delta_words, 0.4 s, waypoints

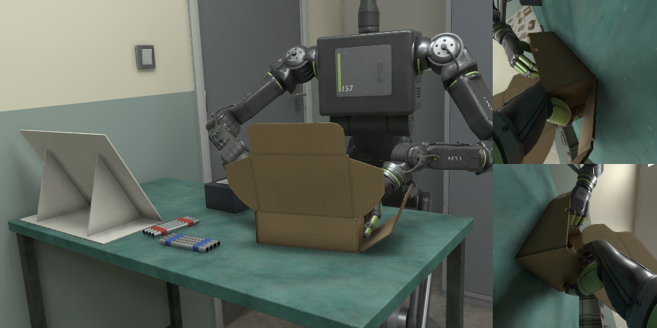R 43 343 1118, -5 75 -65, 85 -31 -43, 57, tips 15 12 124, 21 88 126, 4 79 125, -12 78 122, -28 80 109. L 228 376 1041, -26 63 -73, 89 -14 -44, 0, tips 12 -34 124, 21 -47 125, 3 -45 124, -11 -44 120, -27 -49 109. Base. Camera 399, -1 19 98, 100 6 0

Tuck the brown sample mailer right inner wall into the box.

R left 5 down 6 near 1 cw 1 tipleft 9 close 12t500509500i500494500m500497500r500499499l500499500 L right 2 down 15 tipnear 1t507464483i497517492m502506496r500501499l500500500 B500500500
